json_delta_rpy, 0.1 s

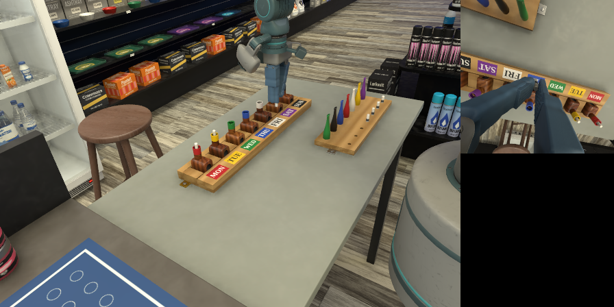R 588 28 149, -2 2 -100, -28 96 3, 7. Base. Camera -75 642 559, 69 -47 -55, -60 -80 -8

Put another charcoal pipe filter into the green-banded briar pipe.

{"arm": {"position": {"x": 13.2, "y": 20.4, "z": -0.8}, "grip": 0.00}}
